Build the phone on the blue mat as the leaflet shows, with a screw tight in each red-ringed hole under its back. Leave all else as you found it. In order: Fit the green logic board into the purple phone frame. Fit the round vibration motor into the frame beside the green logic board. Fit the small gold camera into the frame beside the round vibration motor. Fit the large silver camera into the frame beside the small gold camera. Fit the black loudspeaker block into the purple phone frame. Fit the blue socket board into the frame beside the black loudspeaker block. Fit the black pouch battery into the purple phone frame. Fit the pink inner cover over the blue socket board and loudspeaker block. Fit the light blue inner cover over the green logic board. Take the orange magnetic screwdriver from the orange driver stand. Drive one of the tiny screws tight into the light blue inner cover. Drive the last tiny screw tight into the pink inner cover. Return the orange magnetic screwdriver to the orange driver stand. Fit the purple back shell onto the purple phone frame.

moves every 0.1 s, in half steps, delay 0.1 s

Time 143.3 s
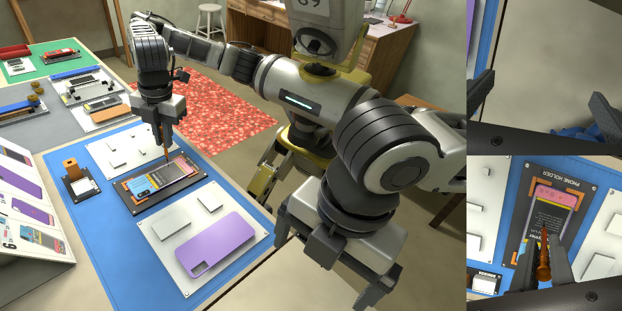C541 R463605377500600499594500467013e443562445 L533589293500600500574500432110e602548307

R544508516502448500500
R529508510500466498500
R513508503500482498500
R504508501
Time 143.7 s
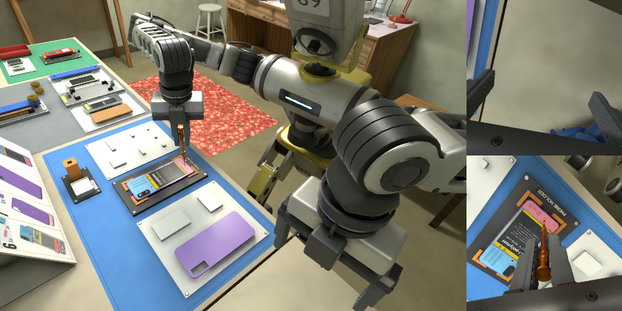C541 R474607380500600500599500511013e443563445 L533589293500600500574500432110e602548307

hold
hold
hold
R498500500
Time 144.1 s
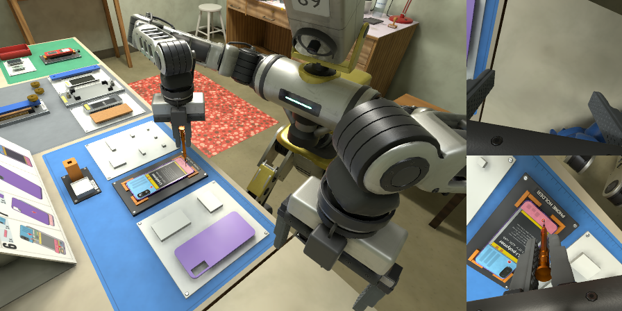C541 R474608380500600500599500512013e442563444 L533589293500600500574500432110e602548307

hold
R498502500
hold
R500502500
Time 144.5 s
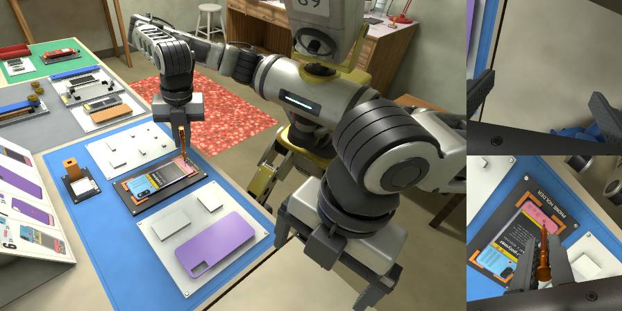C541 R474608380500600500599500511013e442564445 L533589293500600500574500432110e602548307

hold
hold
hold
R500498500
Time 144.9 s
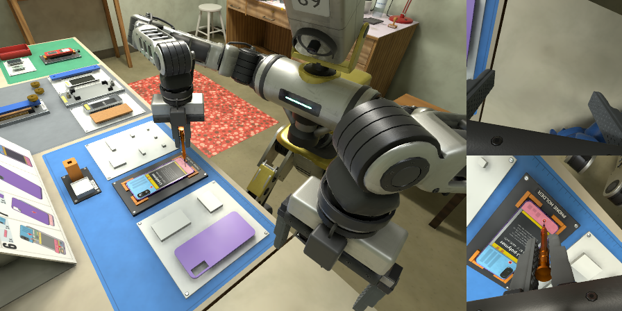C541 R474609380500600500599500511013e442564445 L533589293500600500574500432110e602548307

hold
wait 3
R500502500
hold
hold
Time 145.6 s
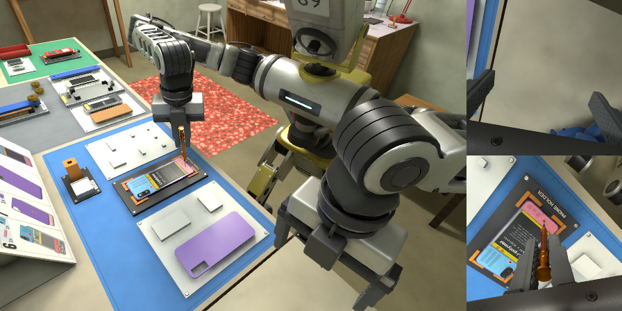C541 R474608380500600500599500511013e442564445 L533589293500600500574500432110e602548307

hold
R500498500
hold
hold
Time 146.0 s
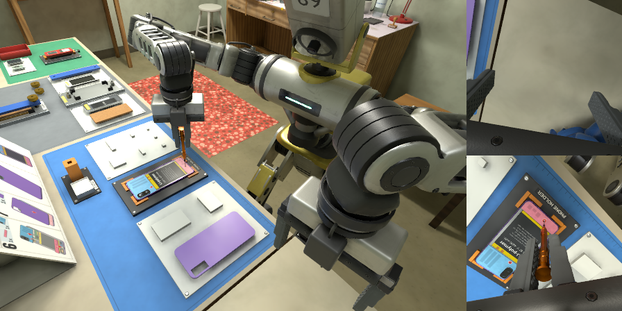C541 R474609380500600500599500511013e442564445 L533589293500600500574500432110e602548307

hold
R500502500
hold
hold
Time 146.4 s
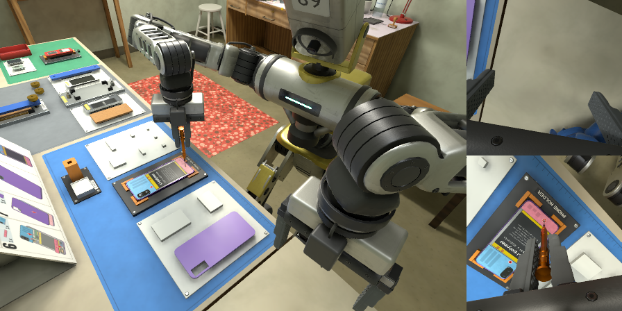C541 R474608380500600500599500511013e442564445 L533589293500600500574500432110e602548307

hold
R500498500
hold
hold
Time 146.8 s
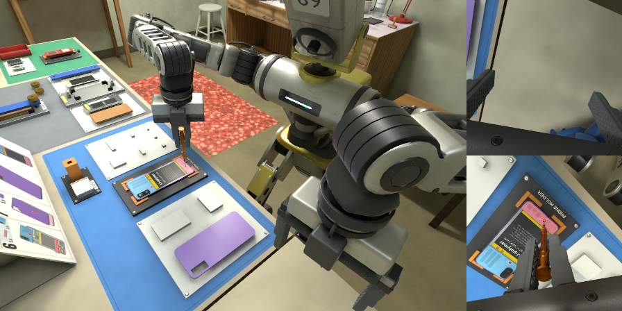C541 R474608380500600500599500511013e442564445 L533589293500600500574500432110e602548307

hold
hold
R500502500
hold
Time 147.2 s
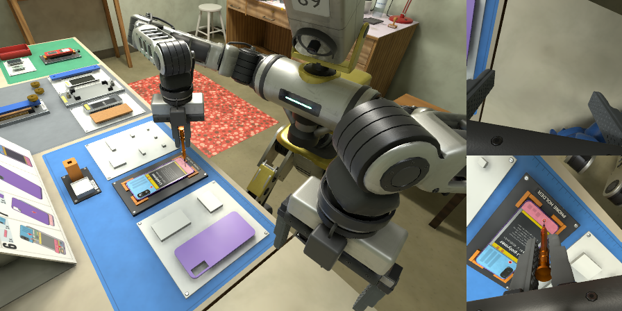C541 R474608380500600500599500511013e442564445 L533589293500600500574500432110e602548307

hold
hold
R500498500
R500496500
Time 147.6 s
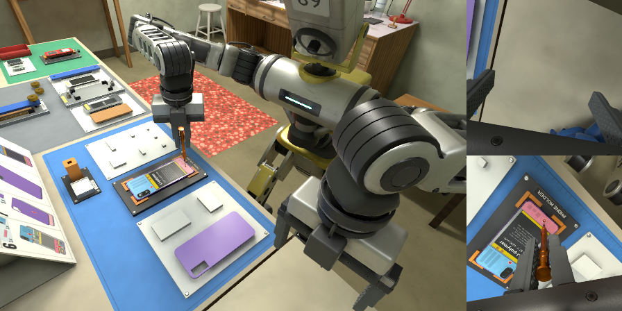C541 R474609380500600500599500511013e442564445 L533589293500600500574500432110e602548307

hold
R502500500
R500502500
R500504500
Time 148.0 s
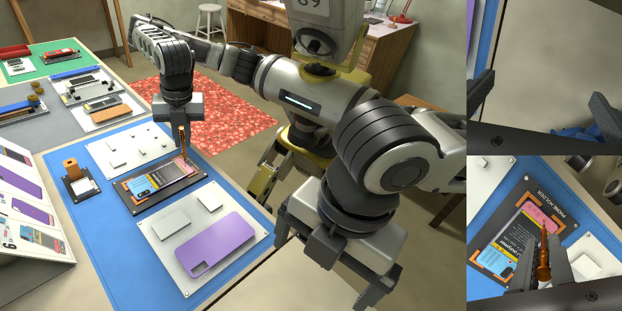C541 R474608380500600500599500511013e442564444 L533589293500600500574500432110e602548307

hold
hold
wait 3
R500502500
R500506500
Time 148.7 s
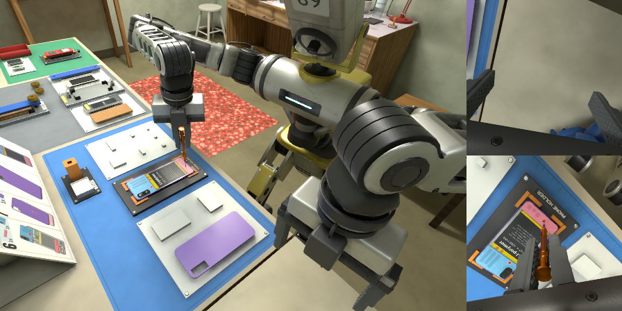C541 R474609380500600500599500511013e442564444 L533589293500600500574500432110e602548307

hold
hold
hold
R500504500500546500500
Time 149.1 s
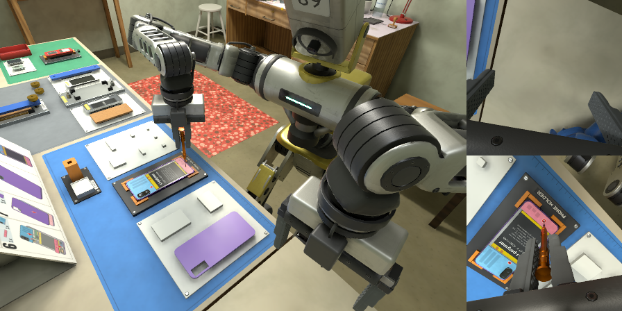C541 R474609380500600500599500511013e442564444 L533589293500600500574500432110e602548307

R498504500500592500500e503488505
R498504500500608500500
R498504500500610500500
R498504502500610500500e507484505
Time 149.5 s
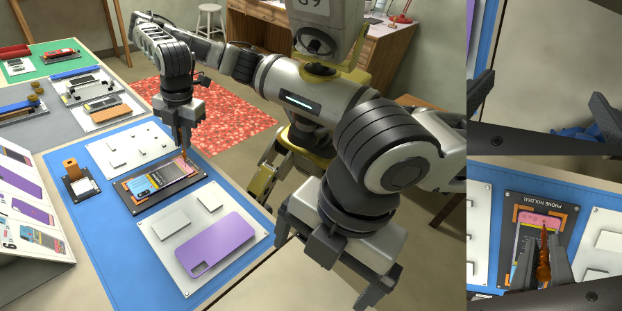C541 R474609380500600500586500449013e443562445 L533589293500600500574500432110e602548307

R500504502500610500500
R500504502500610500500
R500504502500610500500e507482505
R500504502500610500500
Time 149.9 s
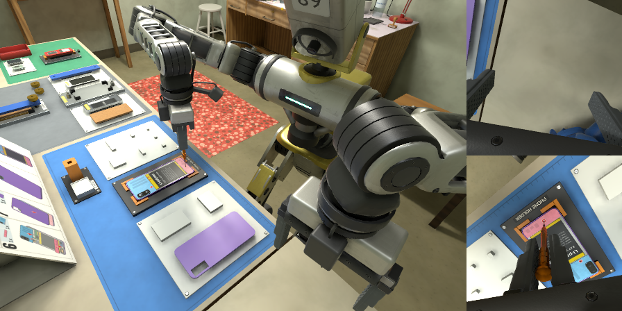C541 R473609381500600500520500402013e444559446 L533589293500600500574500432110e602548307

R500504502500610500500
R500504502500610500500e507482505
R500504502500610500500
R500504500500610500500
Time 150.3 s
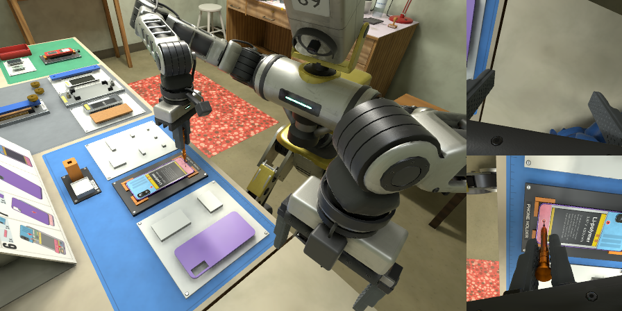C541 R473609381500600500441499419013e445555448 L533589293500600500574500432110e602548307

R500504500500610498500e511480502
R502504500500610500500
R502504500500610500500
R500504500500610500500e513480502
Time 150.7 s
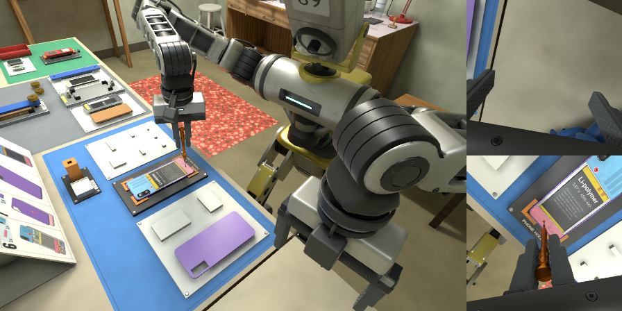C541 R474609381500600500401500489013e447551448 L533589293500600500574500432110e602548307

R500504500500610500500
R502504500500610500500
R502504500500610500500e514474499
R502504500500610500500
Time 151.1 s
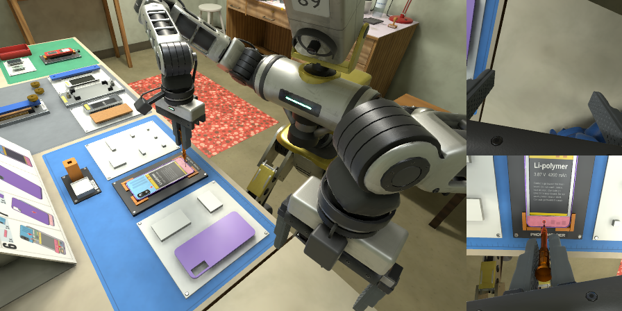C541 R474609381500600500418500558013e450547449 L533589293500600500574500432110e602548307

R502504500500602500500
R500500500500564498500
R500496500500516498500
R500494500500458500500e498504500
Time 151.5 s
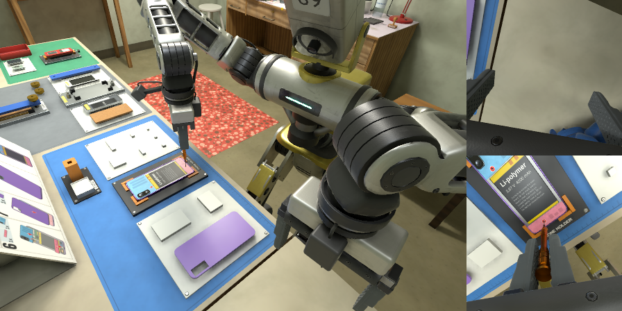C541 R474609381500600500473500596013e453542449 L533589293500600500574500432110e602548307

R500496500500412500500
R498498500500396500500
R498500502500392500500e487522498
R500500500500392500500
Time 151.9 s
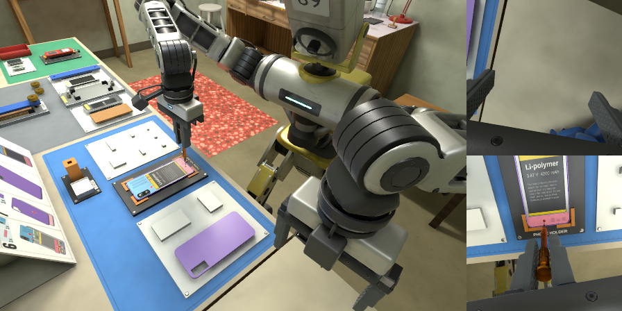C541 R474608381500600500421500562013e451546449 L533589293500600500574500432110e602548307

R500500500500392500500
R498500500500392500500e489520498
R498500500500390500500
R500500500500390500500
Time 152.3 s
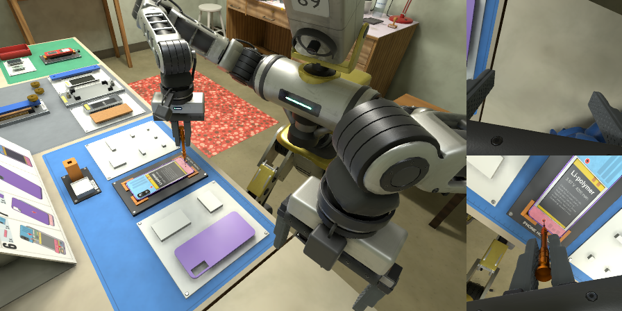C541 R474608381500600500401500484013e448550448 L533589293500600500574500432110e602548307

R498500500500392500500e491516496
R498500498500392500500
R500500498500392500500
R500500498500392500500e495516495
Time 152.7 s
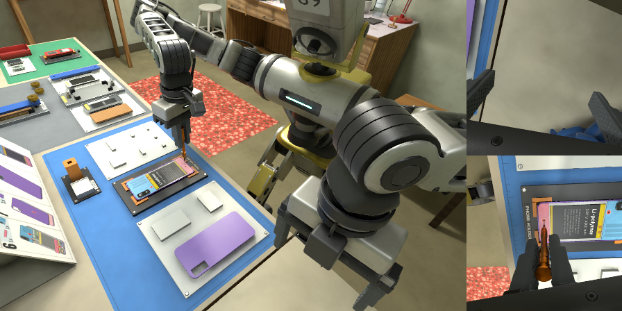C541 R473608381500600500437500422013e446554448 L533589293500600500574500432110e602547307

R500500500500390500500
R502500500500390500500
R500500498500392500500e494514493
R500500498500392500500
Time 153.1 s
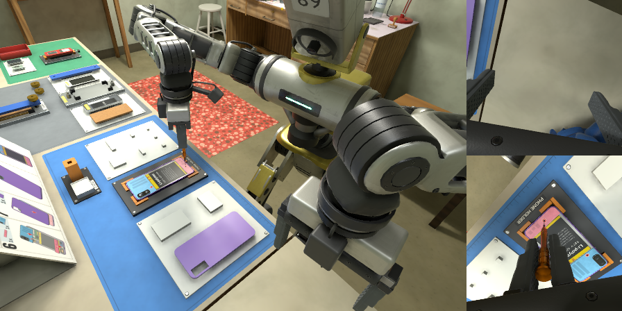C541 R474608381500600500515500401013e444559446 L533589293500600500574500432110e602548307

R500500500500390500500
R500502500500390500500e497512495
R502500500500392500500
R502500500500392500500
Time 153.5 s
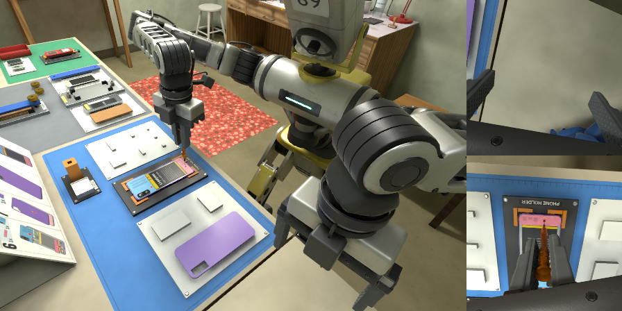C541 R473608380500600500589500454013e443562445 L533589293500600500574500432110e602548307

R502502500500398500500e496512493
R500502500500438500500
R500500500500478502500
hold
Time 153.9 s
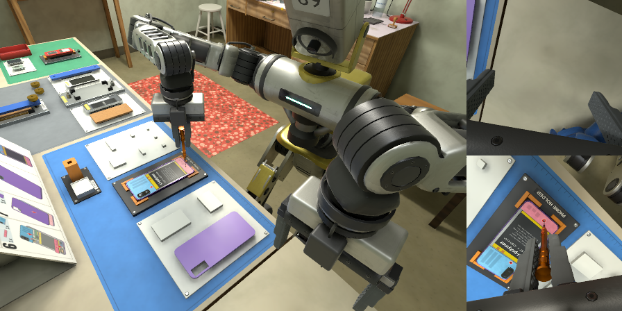C541 R474608380500600500600500509013e442564444 L533589293500600500574500432110e602548307

R500500500500500500500
hold
R500502500
hold
R500502500
R500502500
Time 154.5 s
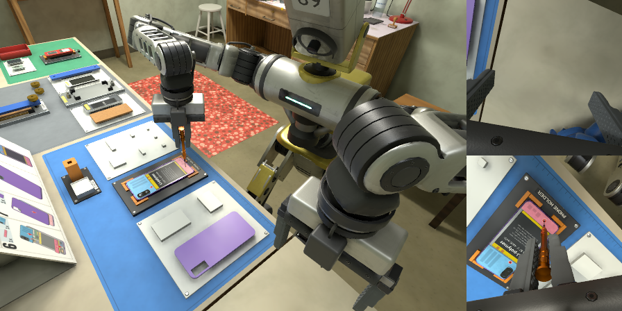C541 R474609380500600500599500511013e442564444 L533589293500600500574500432110e602548307

R500504500
R500506500
hold
hold
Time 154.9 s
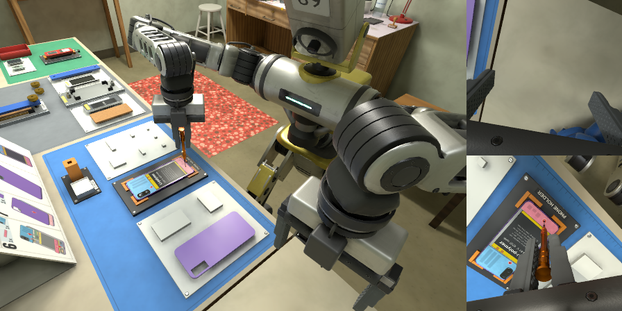C541 R474609380500600500599500511013e442565444 L533589293500600500574500432110e602548307

hold
R500500500
R500496502
hold
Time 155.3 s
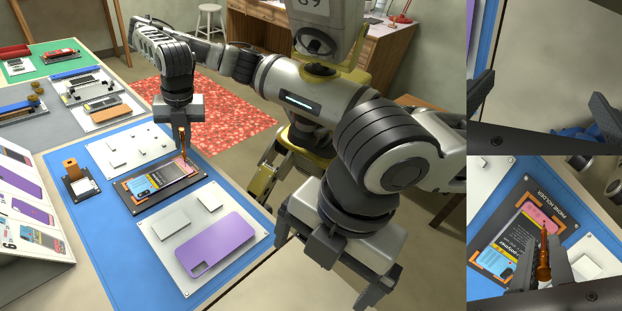C541 R474609380500600500599500511013e442565444 L533589293500600500574500432110e602548307

hold
R500502500
hold
R500504500
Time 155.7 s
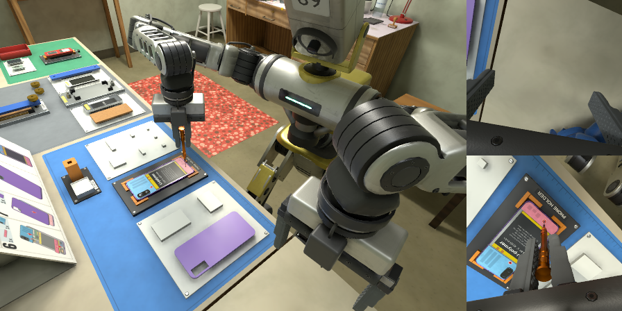C541 R474609381500600500599500511013e442564444 L533589293500600500574500432110e602548307

R500506500
hold
hold
R500504500500546500500
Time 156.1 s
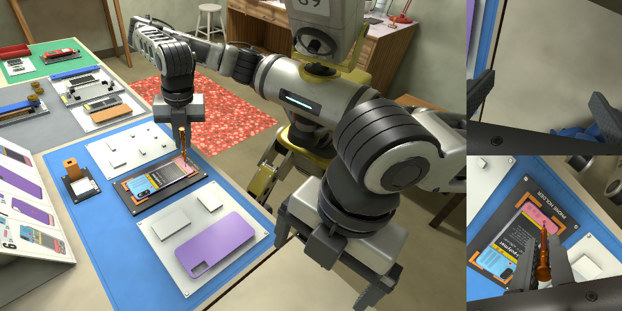C541 R474609381500600500599500511013e442565444 L533589293500600500574500432110e602548307

R500504500500592500500e503488505
R500504500500608500500
R498504500500610500500
R498504500500612500500e505484505
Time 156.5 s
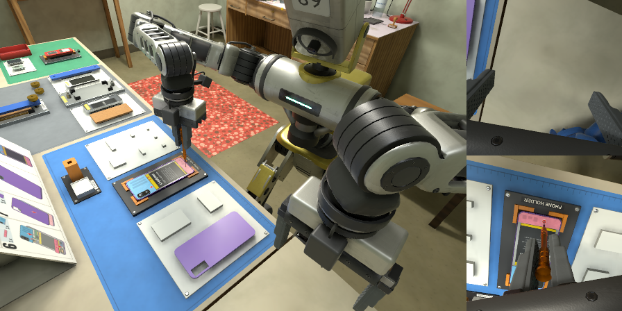C541 R474609381499600500586500449013e443563445 L533589293500600500574500432110e602548307

R498504500500612500500
R500504500500610500500
R500504500500610500500e507484503
R500504502500612500500
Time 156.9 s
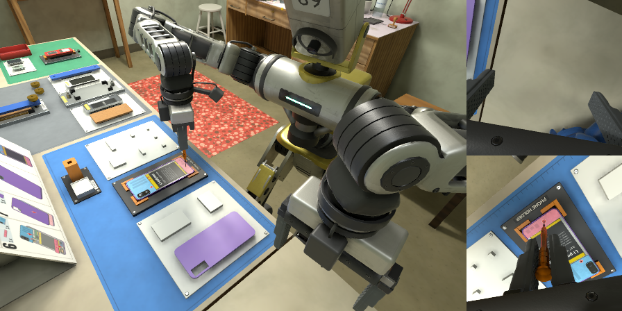C541 R474609381500600500520500402013e444560446 L533589293500600500574500432110e602548307

R500504502500612500500e507482507
R500504502500610500500
R500504502500610500500
R500504502500610500500e509480504
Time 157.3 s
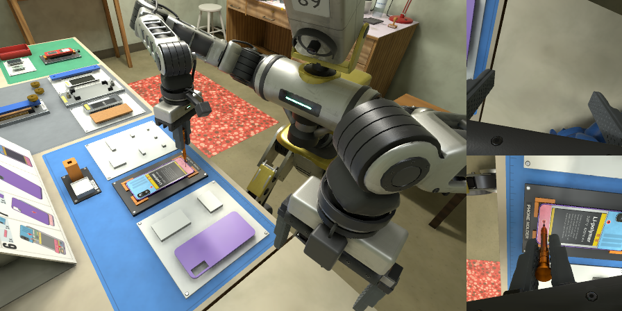C541 R474609381500600500440500420013e445556447 L533589293500600500574500432110e602548307

R500504500500612500500
R502504500500612500500
R502504500500610500500e511480502
R500504502500610500500
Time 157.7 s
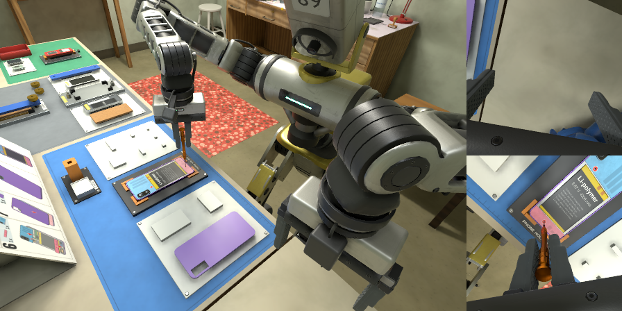C541 R474609381500600500400500491013e447552448 L533589293500600500574500432110e602548307

R502504502500612500500
R502504500502612500500e512476500
R502504500502610500500
R500504500500610500500e515474501
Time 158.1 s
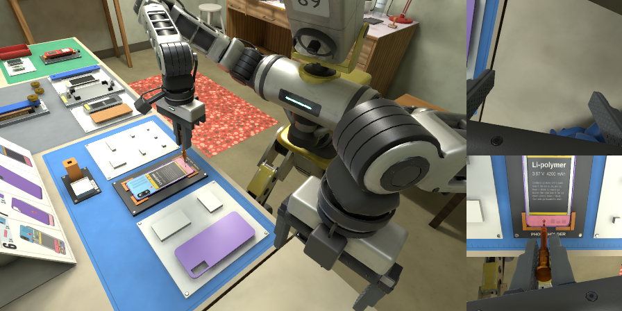C541 R474609381500600500427500568013e450547448 L533589293500600500574500432110e602548307

R500504500500610500500
R500504498500612500500
R500504498500612500500e520474498
R500504498500610500500e512486500
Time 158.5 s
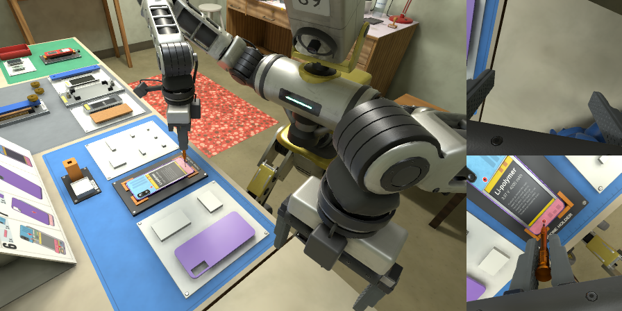C541 R474609381500600500491500600013e453542449 L533589293500600500574500432110e602548307

R500504500500602500500
R500500500500564500500
R500496500500516500500
R500494500500458500500
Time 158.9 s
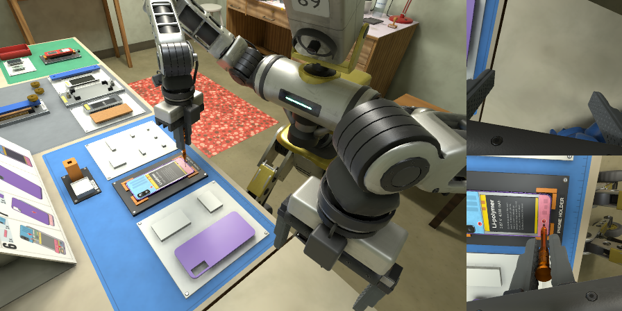C541 R474609381500600500556500583013e455539449 L533589293500600500574500432110e602548307

R500496500500414500500
R500498500500394500500
R500498500500390500500
R498500502500392500500e485522499
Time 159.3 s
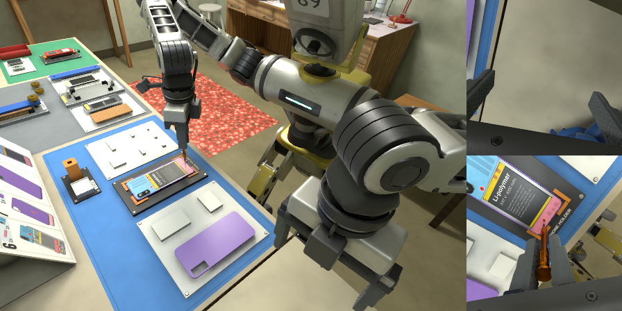C541 R474608381500600500495500600013e452543449 L533589293500600500574500432110e602548307

R498500502500392500500
R500500502500390500500
R500502500500390500500
R498502500500390500500e491518498
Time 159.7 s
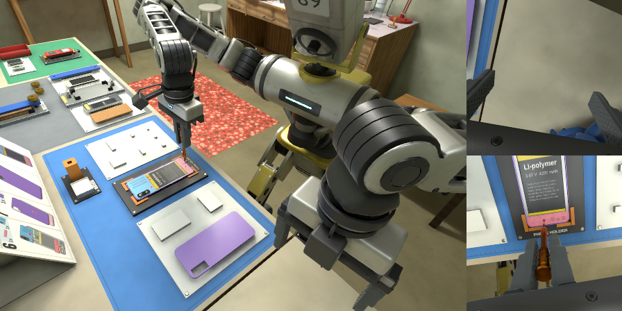C541 R474608381500600500423500564013e449548449 L533589293500600500574500432110e602548307

R498500500500392500500
R500498500500392500500
R500500500500390500500
R498500500500390500500e491518496
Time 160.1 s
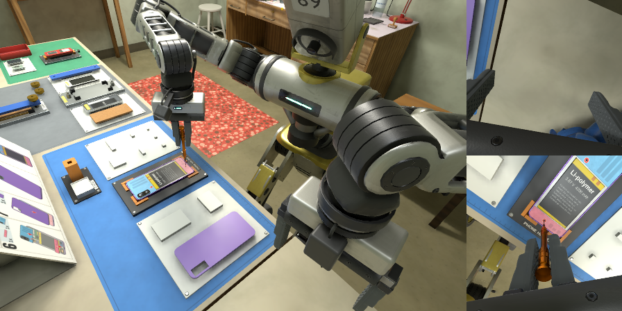C541 R474608381500600500400500496013e447553448 L533589293500600500574500432110e602548307

R498500500500390500500
R500500498500390500500e495512495
R500502498500390500500e499504496
R500500498500390500500
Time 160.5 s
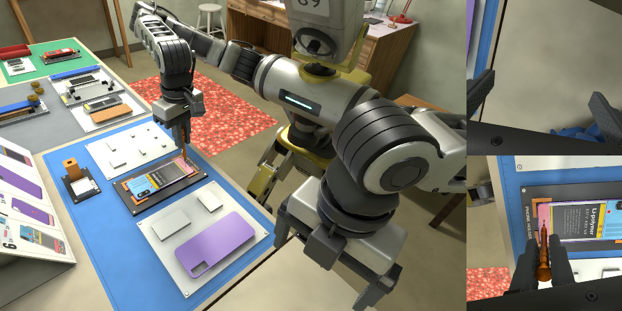C541 R474608381500600500445500417013e445557447 L533589293500600500574500432110e602548307

R500500500500390500500
R500500500500392500500e495512497
R500500498500392500500
R500500498500390500500
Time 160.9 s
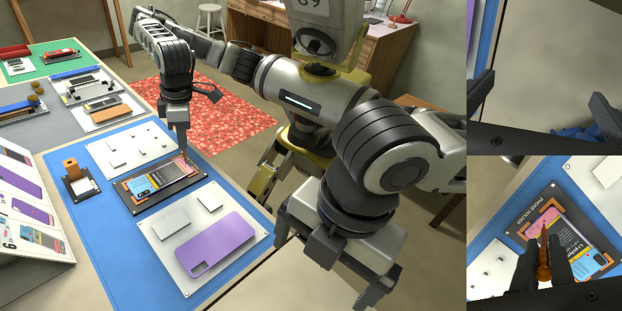C541 R474608381500600500524500403013e444559446 L533589293500600500574500432110e602548307

R502500500500390500500e496514493
R502500500500390500500
R502500500500390500500
R500502498500390500500e496512493
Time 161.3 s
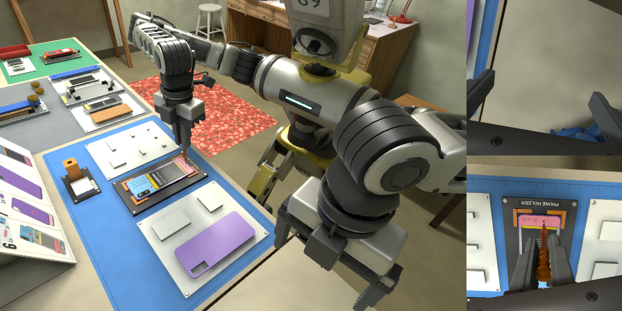C541 R474608381500600500589500454013e443563445 L533589293500600500574500432110e602548307

R500502500500398502500
R502500500500438502500
R500502500500478500500
R500500500
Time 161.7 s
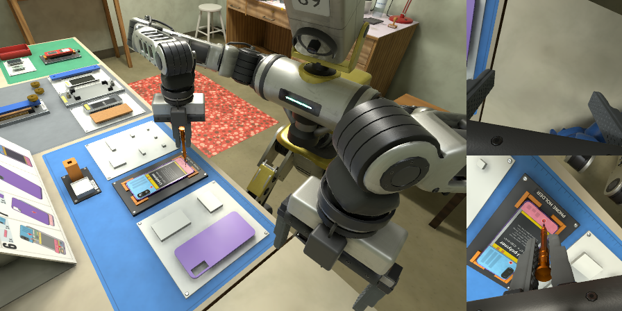C541 R474608380500600500599500511013e442565444 L533589293500600500574500432110e602548307

hold
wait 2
R500502498
hold
R500504500
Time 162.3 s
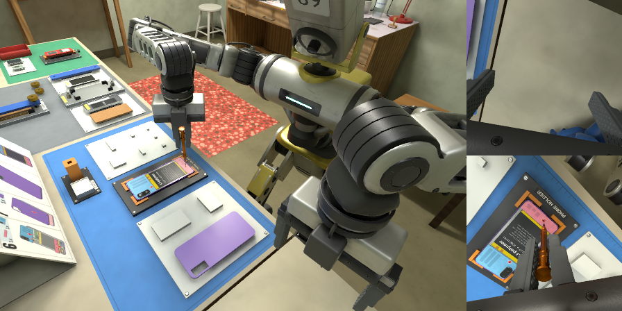C541 R474609380500600500599500511013e442566444 L533589293500600500574500432110e602548307

R500504500
R500506500
hold
hold
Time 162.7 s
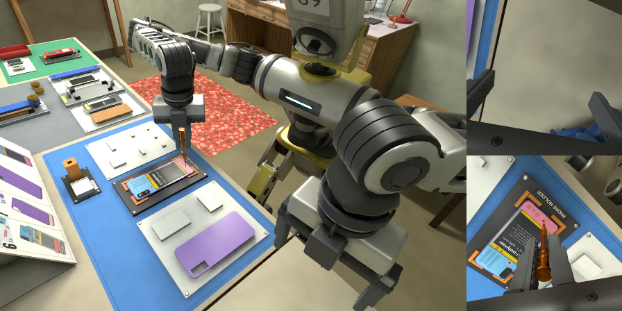C541 R474609380500600500599500511013e442566444 L533589293500600500574500432110e602548307

hold
R498504500500546500500
R498504500500592500500e504488507
R498504502500608500500
